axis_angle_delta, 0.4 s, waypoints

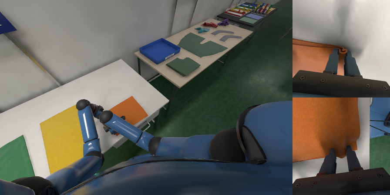R 376 167 840, -2 7 -100, -90 -44 -1, 29. L 519 238 841, 12 -25 -96, 90 44 0, 20. Base. Head -12 55. Camera 100 -16 1597, 56 -12 -82, -21 -98 0

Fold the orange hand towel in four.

right position: 0.2 0.0 -0.3; rotation: -0.36 0.93 0.00 0.5; gripper: 1.8
left position: -0.1 0.0 -0.1; rotation: -0.75 -0.66 -0.08 0.2; gripper: 1.1
base: 0.0 0.0 0.0
